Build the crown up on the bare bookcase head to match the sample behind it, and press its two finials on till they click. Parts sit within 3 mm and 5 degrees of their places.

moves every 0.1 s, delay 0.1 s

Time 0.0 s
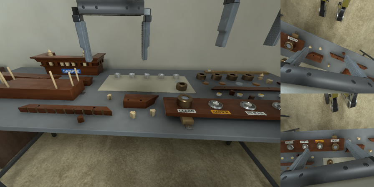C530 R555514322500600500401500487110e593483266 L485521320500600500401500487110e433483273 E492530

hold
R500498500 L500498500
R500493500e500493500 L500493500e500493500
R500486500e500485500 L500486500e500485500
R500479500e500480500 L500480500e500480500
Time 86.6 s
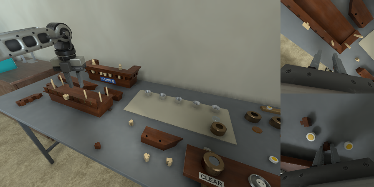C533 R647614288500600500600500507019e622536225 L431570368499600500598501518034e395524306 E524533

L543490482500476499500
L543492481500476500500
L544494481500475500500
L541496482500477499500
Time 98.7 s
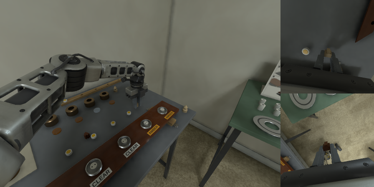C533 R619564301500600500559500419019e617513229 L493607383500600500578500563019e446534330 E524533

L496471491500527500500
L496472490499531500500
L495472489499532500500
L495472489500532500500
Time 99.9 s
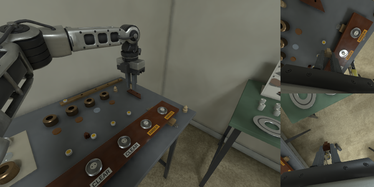C533 R619564301500600500559500419019e617514229 L487570369500600500575500434019e429518325 E524533

L498486495499516500500
L498491497500510500500
L499496499500505500500
hold
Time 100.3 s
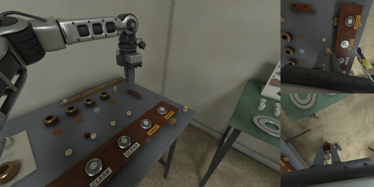C533 R619564301500600500559500419019e617513229 L486564367500600500559500419019e429516324 E524533

hold
B499500501
B495500504
B489500512
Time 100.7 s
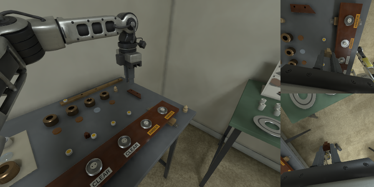C533 R619564301500600500559500419019e616513229 L486564367500600500559500419019e429516323 E524533

B481500521
R499499500 L498499499 B472499529
B465499537
R499499500 L499499499 B458498544
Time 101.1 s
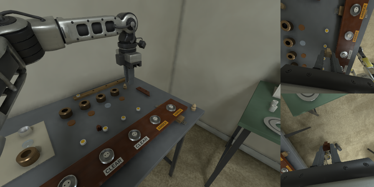C533 R619564301500600500559500419019e616513229 L486564367500600500559500419019e428516323 E524533

B452498551
B446497557
L499499499 B442497562
B438496566
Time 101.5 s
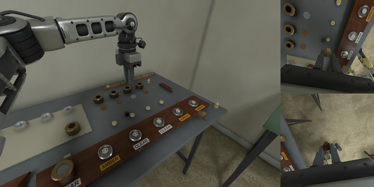C533 R619564301500600500559500419019e616513229 L486564367500600500559500419019e428516323 E524533

R500500500 B434496569
B432495572
B431495574
R500500500 L500500500 B431495574
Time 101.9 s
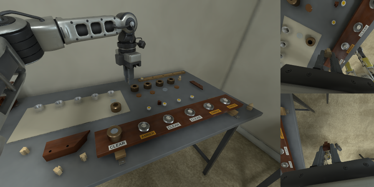C533 R619564301500600500559500419019e617513229 L486564367500600500559500419019e428516323 E524533

B432495573
B433496571
B435496569
B439496565
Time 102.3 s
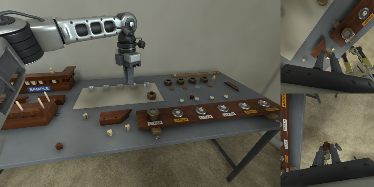C533 R619564301500600500559500419019e617513229 L486564367501600500559500419019e428516323 E524533

B443496561
L502500500500500501500 B448497555
B454498549
B461499542
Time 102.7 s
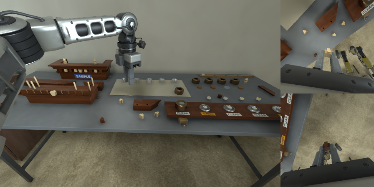C533 R619564301500600500559500419019e617513230 L486564367500600500559500419019e429516324 E524533

R501501500 B467499535
B475499527
R501500499 L501500500 B483500519
L502501501 B491500510
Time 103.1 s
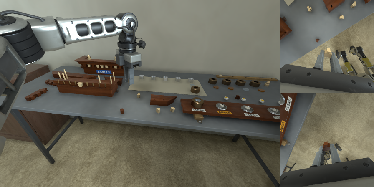C533 R619564301500600500559500419019e617513229 L486564367500600500559500419019e429516324 E524533

R501501500 L502501501
hold
hold
hold
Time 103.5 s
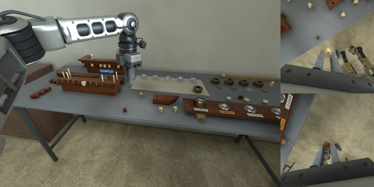C533 R619564301500600500559500419019e617513229 L486564367500600500559500419019e429516324 E524533

hold
hold
hold
B504500505
B513500515
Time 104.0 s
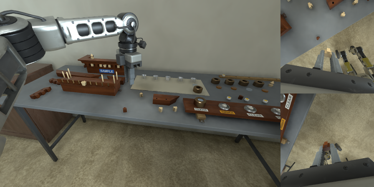C533 R619564301500600500559500419019e617514229 L486564367500600500559500419019e429516324 E524533

B523501527
B532501538
R499500502 L499501501 B540501547
B548502556
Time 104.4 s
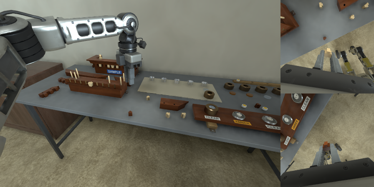C533 R619564301500600500559500419019e617513229 L486564367500600500559500419019e429516324 E524533

L499501501 B554503564
B558504569
R499500501 L499500500 B561505573
B564505576
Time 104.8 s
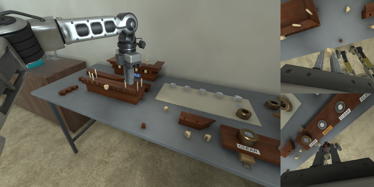C533 R619564301500600500559500419019e616513229 L486564367500600500559500419019e428516324 E524533

B564504577
B563504575
B561504572
B557504568
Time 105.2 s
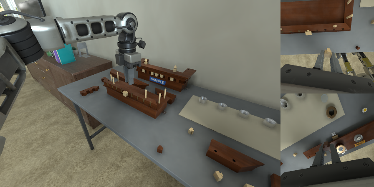C533 R619564301500600500559500419019e616513229 L486564367500600500559500419019e428516324 E524533

R500500500 B551504562
B545503554
B537501545
B529501535
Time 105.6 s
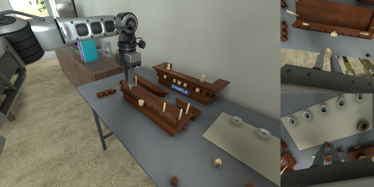C533 R619564301500600500559500419019e616513229 L486564367500600500559500419019e428516323 E524533

R500499498 L501499499 B520501524
R500499498 B510500512
R501499498 L501500499
hold
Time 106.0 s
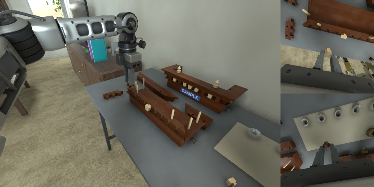C533 R619564301500600500559500419019e617513229 L486564367500600500559500419019e429516324 E524533

R500500499
hold
hold
L500499500
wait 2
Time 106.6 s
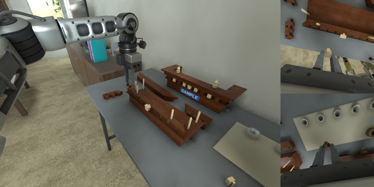C533 R619564301500600500559500419019e617514229 L486564367500600500559500419019e429516324 E524533

hold
L500502503
L500504507
L501508514
L502511519
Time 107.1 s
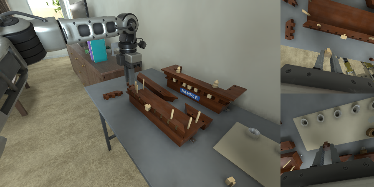C533 R619564301500600500559500419019e617513229 L486565369500600500559500419019e431517325 E524533

L502514524
L502517527
L502518524
L502518519
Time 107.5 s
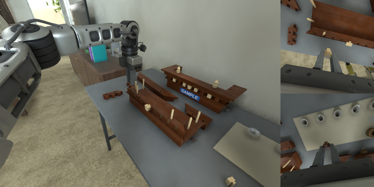C533 R619564301500600500559500419019e617513229 L487572380500600500559500419019e439521327 E524533

L501518513
L501519507
L500519503
L500519501
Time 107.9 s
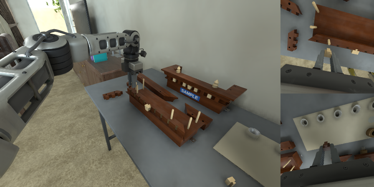C533 R619564301500600500559500419019e617513229 L488580384500600500559500419019e442526329 E524533

L500517500
L500514499
L500510499
L500507500
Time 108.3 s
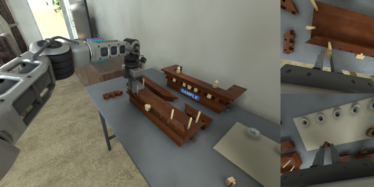C533 R619564301500600500559500419019e617514229 L488587384500600500559500419019e442528329 E524533

hold
hold
hold
L500500500500500499500
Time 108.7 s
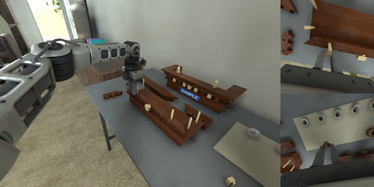C533 R619564301500600500559500419019e617514229 L488588385500600500559500419019e442529329 E524533

L500501500
L500502500501500498500
L500502500
L500503500501499499500
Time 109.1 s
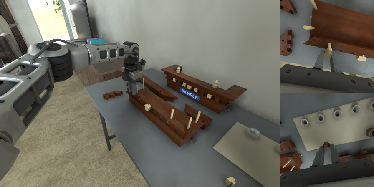C533 R619564301500600500559500419019e617514229 L488589385502600501559500419019e440529329 E524533

L500504500
L500505500
L500505500
L500505500
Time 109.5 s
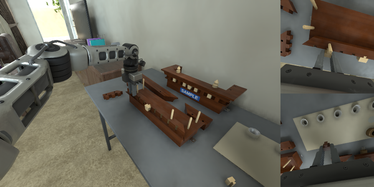C533 R619564301500600500559500419019e617514229 L488591385502600502560500420019e440530329 E524533

L500505500
L500505500
L500505500
L500505500
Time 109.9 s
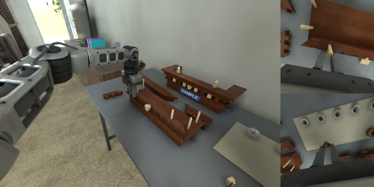C533 R619564301500600500559500419019e617513229 L488593385502600501560500420019e440531329 E524533

L500505500
L500505500
L500505500
L500504500
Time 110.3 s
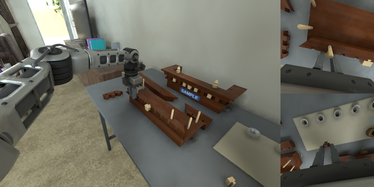C533 R619564301500600500559500419019e617513229 L488595385502600502560500420019e440532329 E524533

hold
hold
R495501502 L500501500500500500510
R488503504 L500500500500500500505
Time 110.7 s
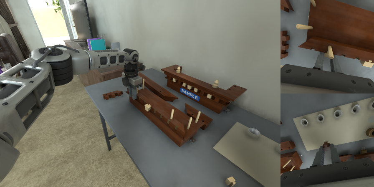C533 R618564301500600500559500419019e617513229 L488596385502600502560500420030e440532329 E524533

R477506507 L499496500
R467508509 L499491500
R459509512 L500484499
R454510514 L500478498
